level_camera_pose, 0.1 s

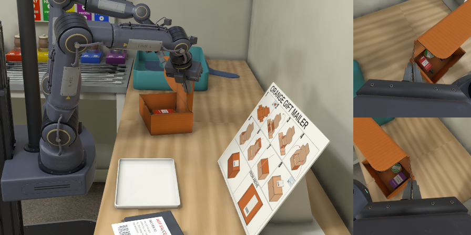R 56 497 1518, 19 83 52, 93 2 -38, 2. L -20 496 1797, 47 83 -29, -51 -1 -86, 2. Base. Camera 677, 1 37 93, 100 -3 0
R514624630519583552593502462002 L495624699547583471449499414002 B500500500

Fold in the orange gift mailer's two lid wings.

R512624631528584547585501448000 L494624697551584480465499406000
